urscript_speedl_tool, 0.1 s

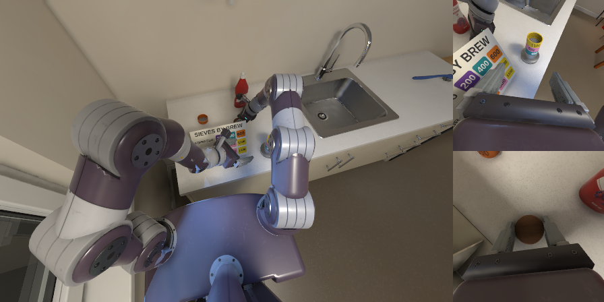R 65 710 610, -46 87 19, 38 0 93, 58. L 59 564 331, 68 56 48, 59 -2 -81, 94. Camera 736, 0 87 50, 100 0 0

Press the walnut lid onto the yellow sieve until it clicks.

speedl(in_tool([0.000, 0.000, 0.000, 0.00, 0.00, 0.00]), a=5) # right
rq_move(124) # right
speedl(in_tool([0.000, 0.000, 0.000, 0.00, 0.00, 0.00]), a=5) # left
rq_move(0) # left
